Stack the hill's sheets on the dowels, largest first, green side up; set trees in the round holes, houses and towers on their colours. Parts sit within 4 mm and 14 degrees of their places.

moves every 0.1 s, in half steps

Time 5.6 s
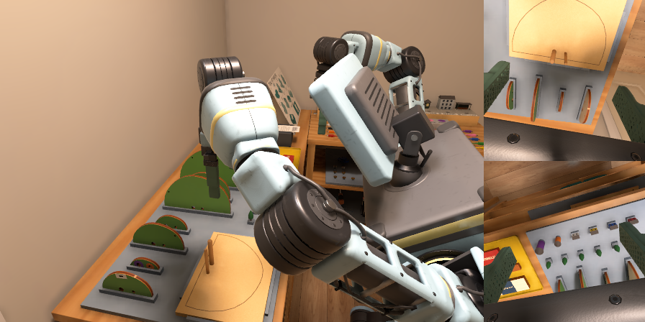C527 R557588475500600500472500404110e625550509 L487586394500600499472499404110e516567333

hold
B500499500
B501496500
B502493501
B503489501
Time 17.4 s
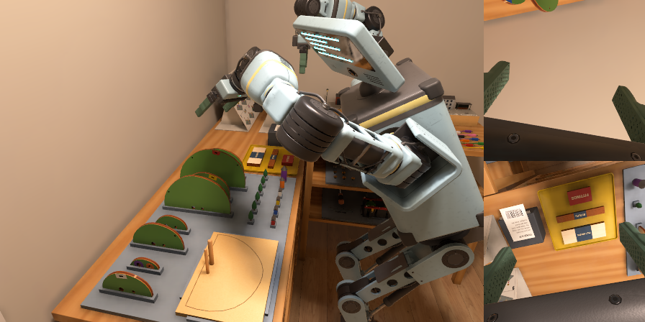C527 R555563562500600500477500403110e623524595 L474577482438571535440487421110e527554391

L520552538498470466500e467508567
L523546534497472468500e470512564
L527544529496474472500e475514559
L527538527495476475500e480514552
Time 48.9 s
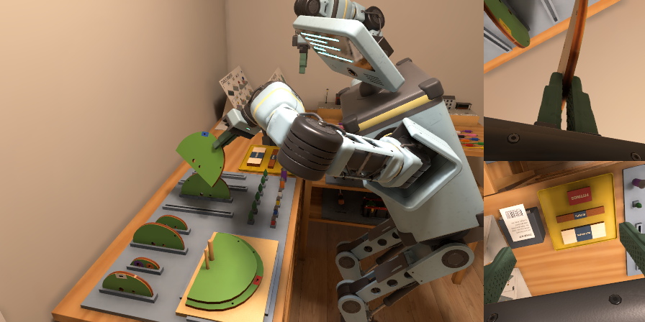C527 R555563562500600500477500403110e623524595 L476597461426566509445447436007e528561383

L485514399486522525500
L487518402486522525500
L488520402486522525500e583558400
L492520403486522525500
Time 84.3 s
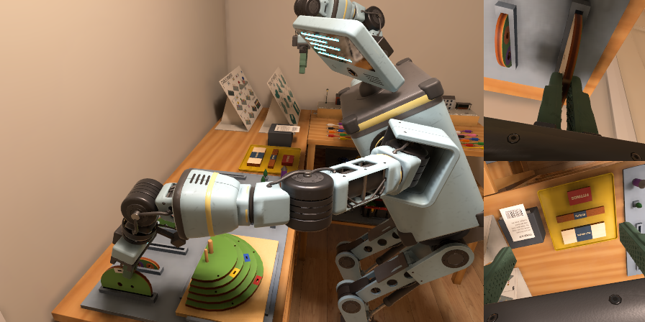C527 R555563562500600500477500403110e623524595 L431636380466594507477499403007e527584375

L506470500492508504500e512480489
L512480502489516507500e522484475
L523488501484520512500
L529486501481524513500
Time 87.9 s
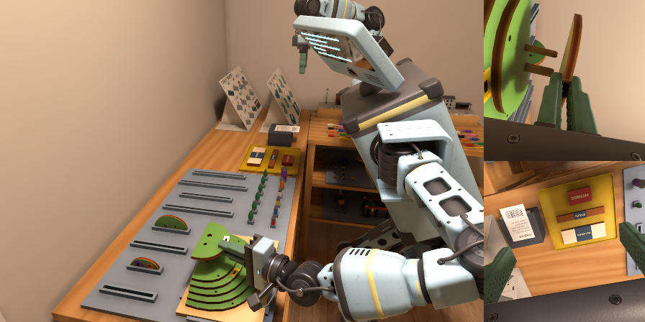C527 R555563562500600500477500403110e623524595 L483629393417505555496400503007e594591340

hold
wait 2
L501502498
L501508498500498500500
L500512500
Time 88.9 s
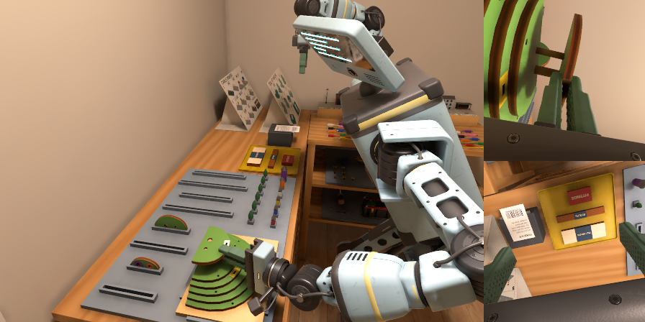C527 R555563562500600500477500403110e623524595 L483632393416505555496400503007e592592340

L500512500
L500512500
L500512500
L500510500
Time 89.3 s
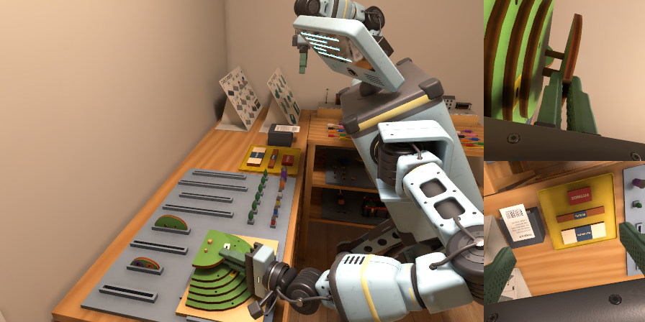C527 R555563562500600500477500403110e623524595 L483635393416505554496400503007e591593340

hold
hold
hold
L500500500500500500513
hold
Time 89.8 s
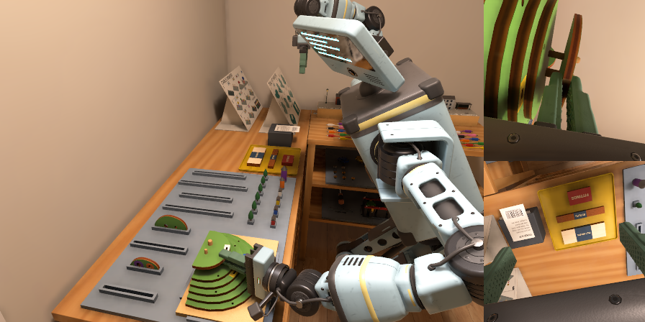C527 R555563562500600500477500403110e623524595 L483636393416505554496400503011e591593340

hold
hold
L506500495
L516500490
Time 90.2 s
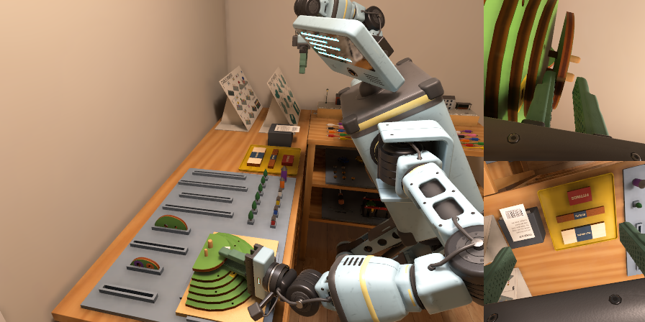C527 R555563562500600500477500403110e623524595 L483636393416505555496400503020e591593340

L524496484
L526494483501498498500
L523486488504494495500
L512476495508490488500
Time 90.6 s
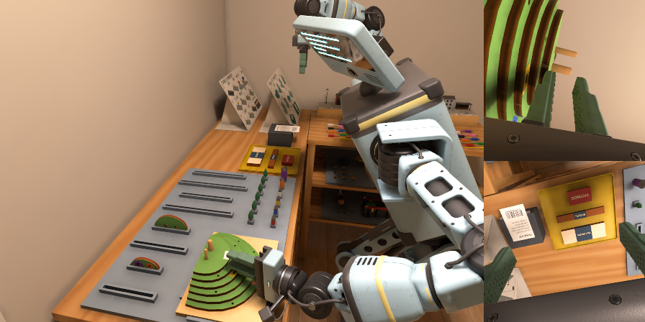C527 R555563562500600500477500403110e623524595 L489634390415506553494400501020e597591340

L504478499508490488500e535512502
L502488501e529528503
Le518530502
Re498498499 Le514528502
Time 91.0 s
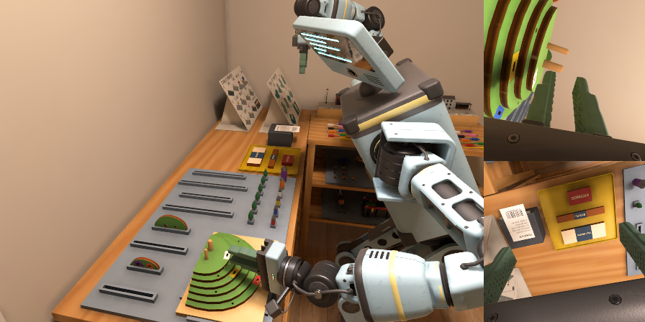C527 R555563562500600500477500403110e623524595 L489631390413509549489401498020e603595341

Le513528504
Le513528504
Le513526504
Le507522504
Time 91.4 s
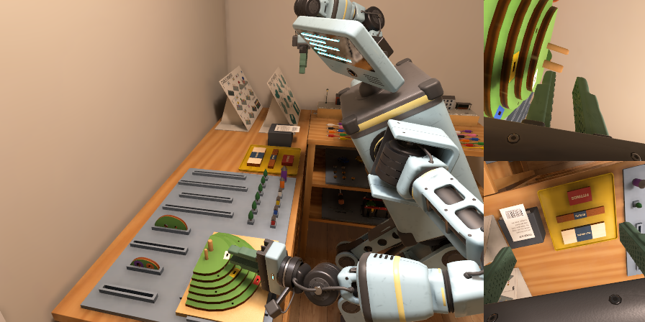C527 R555563562500600500477500403110e623524595 L489631390413509549489401498020e606601341

Le510518503
Le511520504
L500498500e507518504
Le507518504
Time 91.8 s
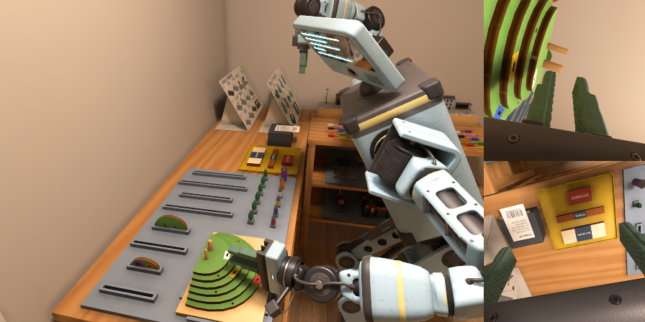C527 R555563562500600500477500403110e623524595 L489631390413509549489401498020e608605342

hold
Le505514504
Le506522506
hold
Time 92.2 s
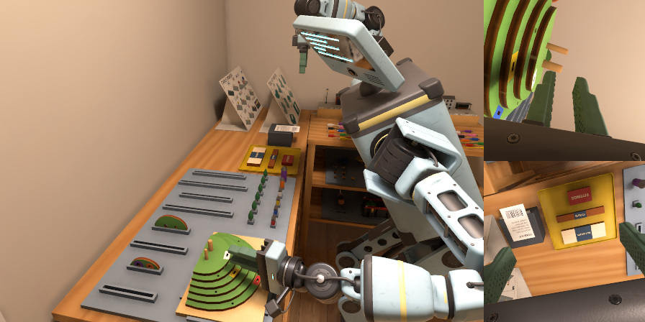C527 R555563562500600500477500403110e623524595 L489631390414509549489401498020e609609343

Le505514504
hold
Le505518506
L500498500
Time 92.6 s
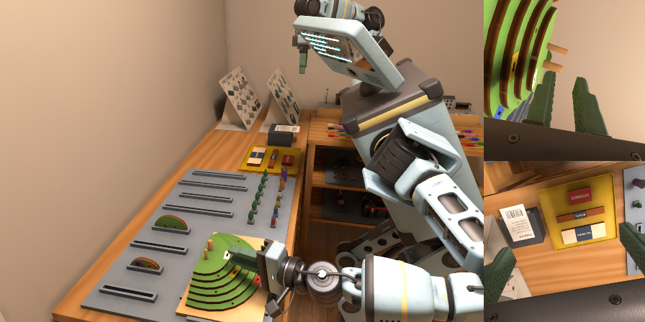C527 R555563562500600500477500403110e623524595 L489631390414509550488401498020e610612344

Le505516506
hold
L500498500500498500516e505516506
L499484504507492492500
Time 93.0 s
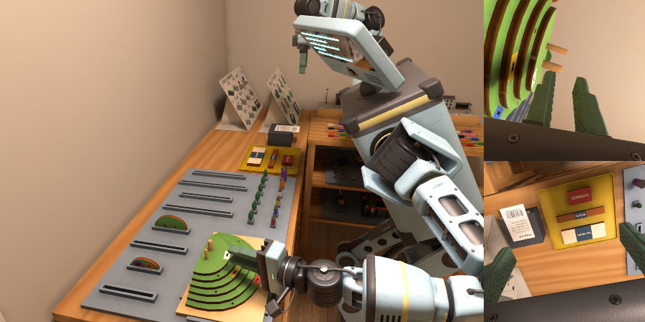C527 R555563562500600500477500403110e623524595 L489631390414509549488401498020e611615345

L498468508512484481500
L493464517516480476500
L489466522516480476500
L482472524515478478500
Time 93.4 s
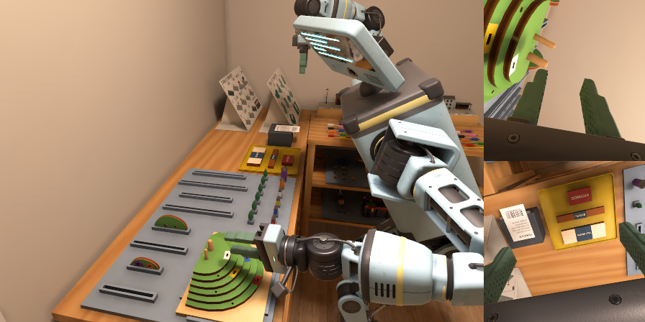C527 R555563562500600500477500403110e623524595 L488625392410517540476404487036e607598341

L475478526516478476500
L470482528516478476500
L467488532516478476500
L467492534516478476500
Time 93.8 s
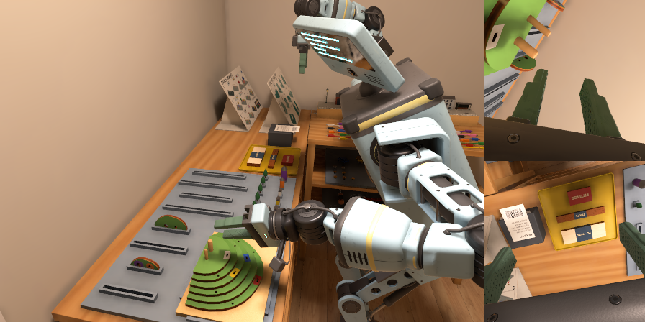C527 R555563562500600500477500403110e623524595 L482620398409532526461413469036e593586340

L466494536516478476500
L465498537517478474500
L465502539517478474500
L465506539516478476500
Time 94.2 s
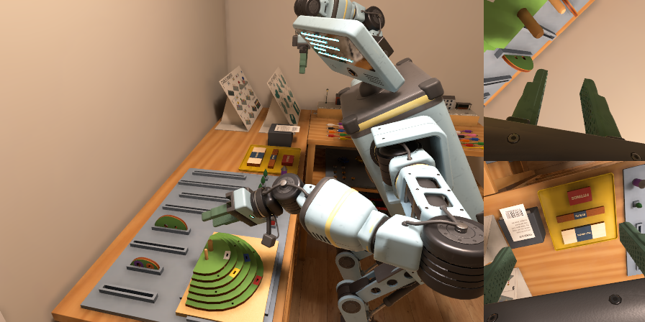C527 R555563562500600500477500403110e623524595 L474619407413546516452427452036e575589342

L465508539516478476500
L465510539514478475500
L465512539514478475500
L467516540516478476500
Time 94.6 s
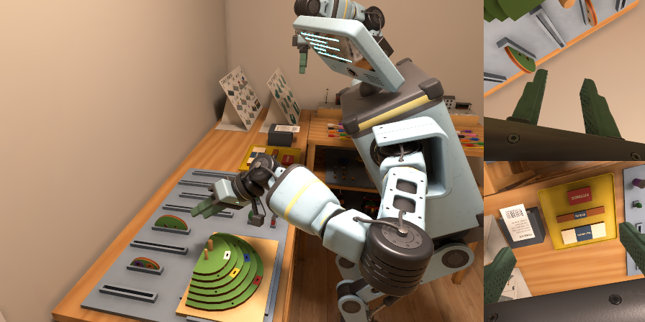C527 R555563562500600500477500403110e623524595 L467622415421561509449443436036e556595349

L467516540516478476500
L466518542516478476500
L464520541516478476500
L465520539516478476500
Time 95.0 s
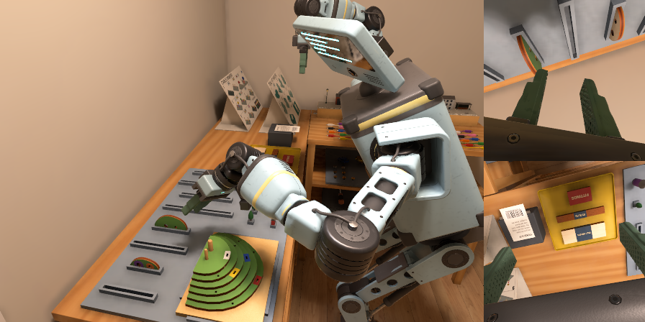C527 R555563562500600500477500403110e623524595 L460625423431572505451459423036e541599360

L467520538516478476500
L470522537516478476500
L470524537516478476500
L470526535514478475500
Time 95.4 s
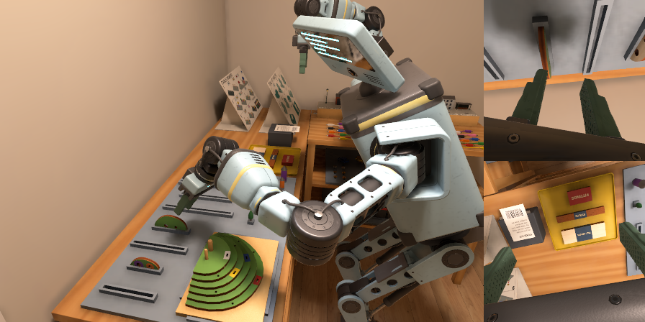C527 R555563562500600500477500403110e623524595 L453630431445583504459477412036e529601372

L472526531514478475500
L475528526515478478500
L480528519515480479500
L486524510509486484500
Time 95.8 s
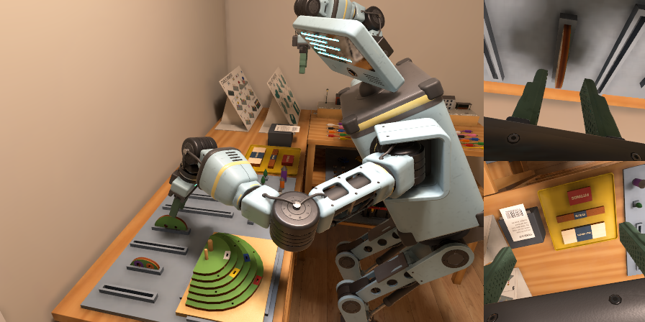C527 R555563562500600500477500403110e623524595 L447637438462592507473496404036e522603383

L492516504505490489500
L496508501504494495500
hold
L500500500
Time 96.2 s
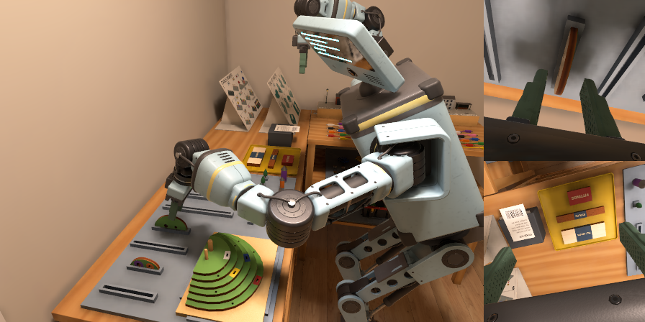C527 R555563562500600500477500403110e623524595 L446639439466594508478500403036e521603385

hold
hold
L497504501
L496512501
L493518502
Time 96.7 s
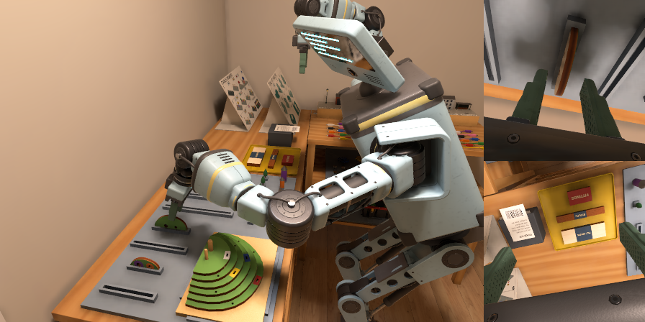C527 R555563562500600500477500403110e623524595 L445640439466594508478500403036e521604386

L491522501
L493520502
L496514501e500498500
L497506501
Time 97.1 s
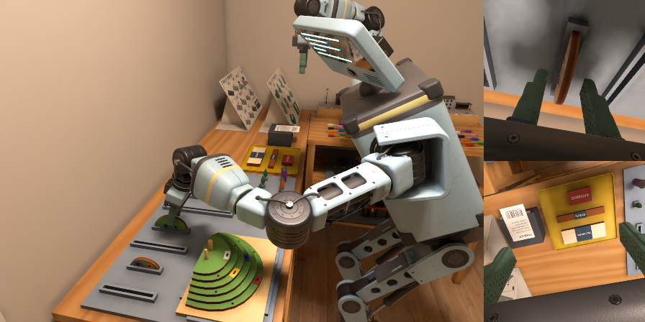C527 R555563562500600500477500403110e623524595 L444644439466594508477500403036e521605387

hold
hold
L500500500500500500464
hold
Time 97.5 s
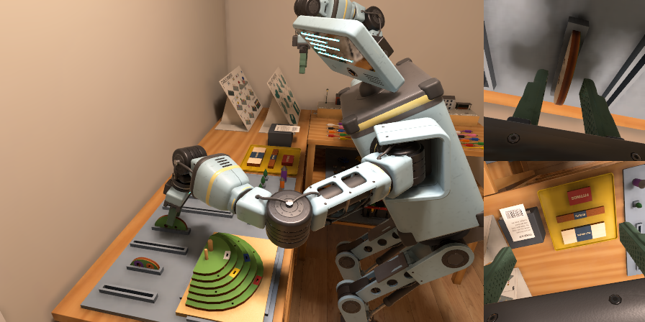C527 R555563562500600500477500403110e623524595 L444644439466594508478500403028e521605386

hold
hold
hold
hold
L500496500
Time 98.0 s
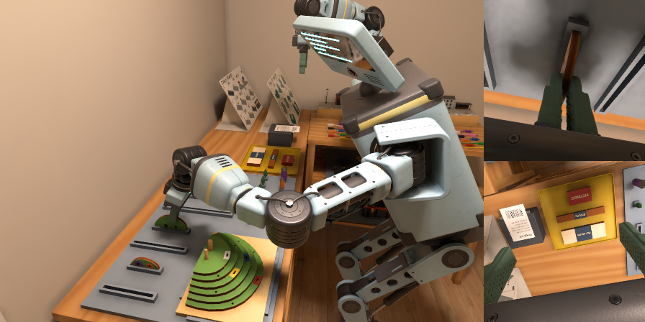C527 R555563562500600500477500403110e623524595 L444644439466594508477500403007e521605386

L500484500
L500472500500502500500
L501466498499504502500
L504466495495506503500
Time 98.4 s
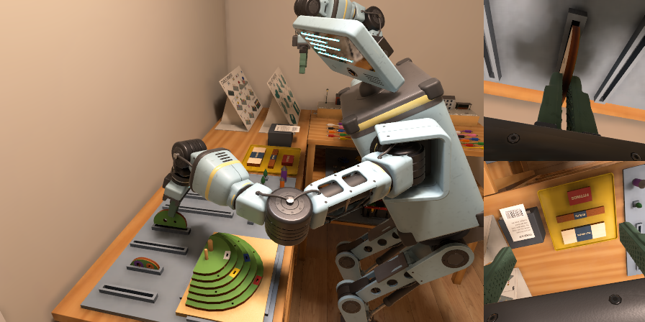C527 R555563562500600500477500403110e623524595 L444638439466594508476499403007e520603386

L508472488489512503500
L513480479484520503500
L520482470482526505500
L525482466479528506500
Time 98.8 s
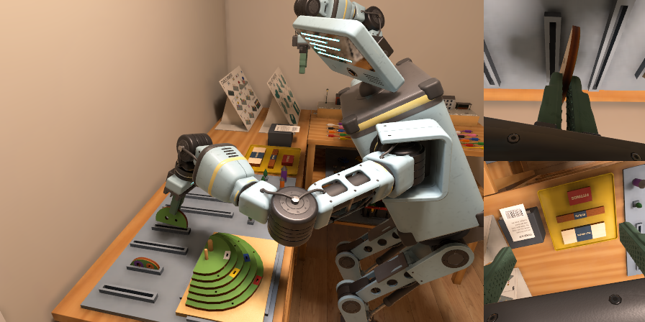C527 R555563562500600500477500403110e623524595 L447634434463593502461486409007e522600383

L526482462479530508500
L527484460482532511500
L527486460484534512500
L528486463486532512500
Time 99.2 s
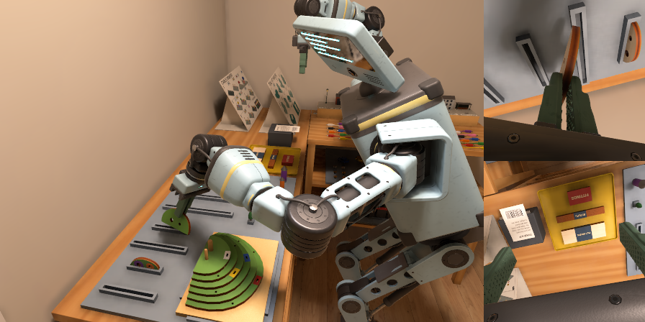C527 R555563562500600500477500403110e623524595 L452630426456590499444472422007e528599373

L528486465487532515500
L526486464488532517500
L526486464490532520500
L525486466492530520500
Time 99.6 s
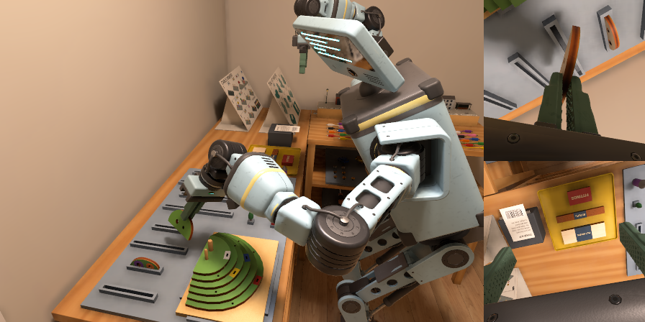C527 R555563562500600500477500403110e623524595 L459627418444582504431456442007e539598361

L525488468492530520500
L522488469493528523500
L522488469494528525500
L522486471494528527500
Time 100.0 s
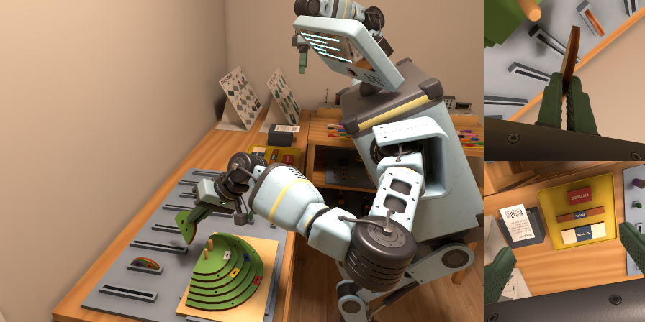C527 R555563562500600500477500403110e623524595 L463625412433573511430443458007e553596351

L521488473494526527500
L521490473496524528500
L523490474496524528500
L522492475495524530500
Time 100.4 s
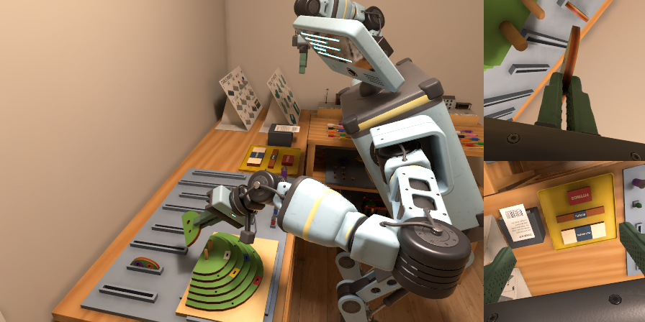C527 R555563562500600500477500403110e623524595 L468622406422559522437427474007e569591344

L522494475494522532500
L522496477494522532500
L522498477494522532500e557492491
L522500477494522532500
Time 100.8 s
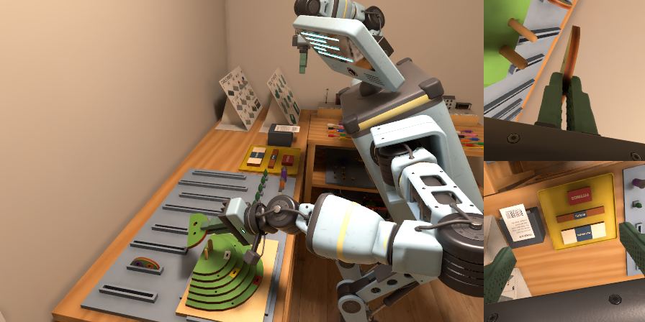C527 R555563562500600500477500403110e623524595 L473621400415538535455411488007e583587341

L521502479496520532500
L520508481495518530500
L515508486494516527500
L512510487495514524500
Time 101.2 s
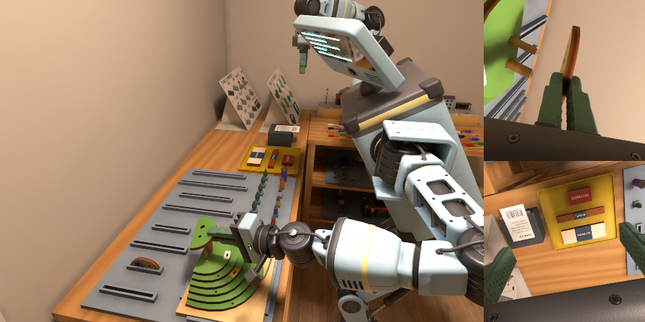C527 R555563562500600500477500403110e623523595 L477622397413523544472404496007e593593340

L512512489495514524500
L511514491494514527500
L508516494494514525500
L505516497497510518500
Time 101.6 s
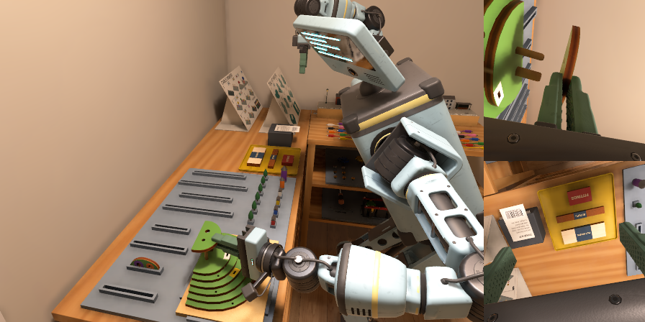C527 R555563561500600500477500403110e623523595 L480626395416508554492400502007e598607342

L503516499496506511500
L502516501
L502514501
L500510500
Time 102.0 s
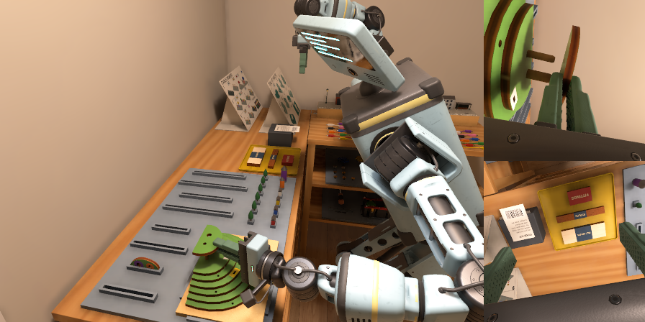C527 R555563562500600500477500403110e623523595 L480629395417505555496400503007e598612343

hold
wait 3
L500500500
L502504501
L502508501
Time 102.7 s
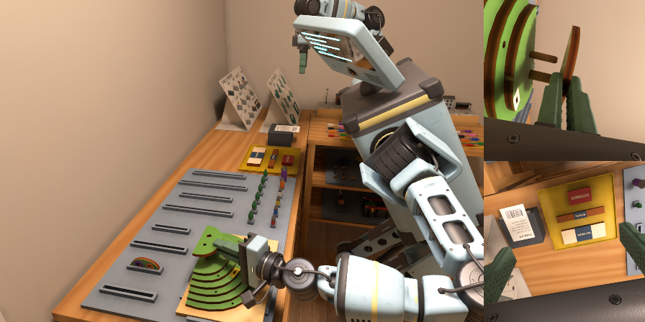C527 R555563562500600500477500403110e623523595 L480630395417505555496400503007e598613343

L500510500
L500512500
L500512500
L500512500
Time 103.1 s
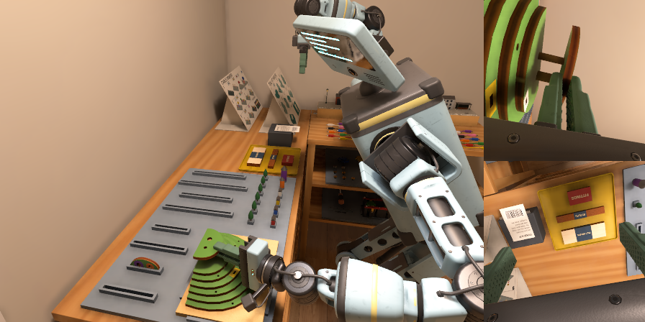C527 R555563562500600500477500403110e623523595 L480632395417505555496400503007e598615343

L500512500
hold
L500502500
hold
hold
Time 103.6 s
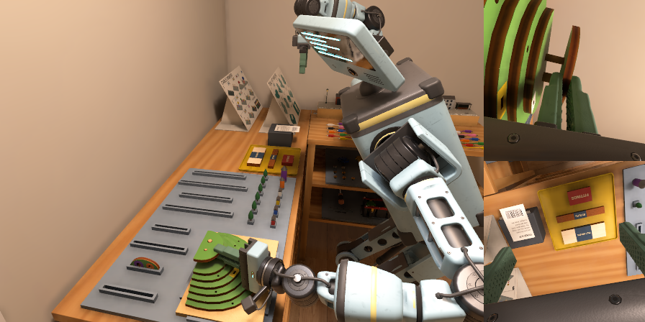C527 R555563562500600500477500403110e623523595 L480634395417505555496400503007e598616344

L500500500500500500513
hold
hold
hold
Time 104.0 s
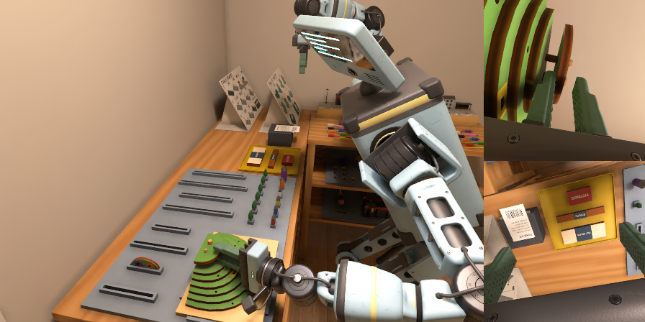C527 R555563562500600500477500403110e623523595 L480634395417505555496400503020e598616344

L505500497
L516498490
L522496484
L524494482503498499500
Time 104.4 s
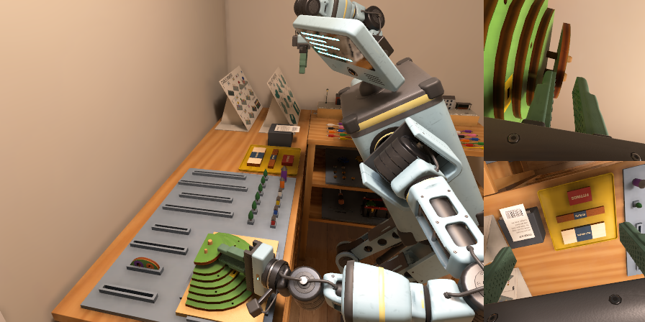C527 R555563562500600500477500403110e623523595 L483633393417505555496400503020e601615344

L519488485504494495500
L510480488508490488500
L500468494512484483516
L495462494515480479500
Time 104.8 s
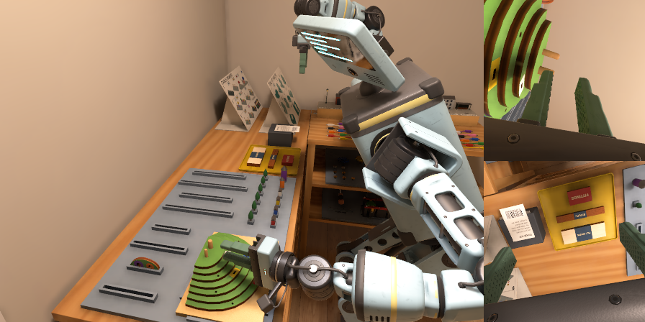C527 R555563562500600500477500403110e623523595 L485629391413510549487401497025e605609343

L491462495516478476500
L484466497516478476500
L477470501516478476500
L470474501516478476500
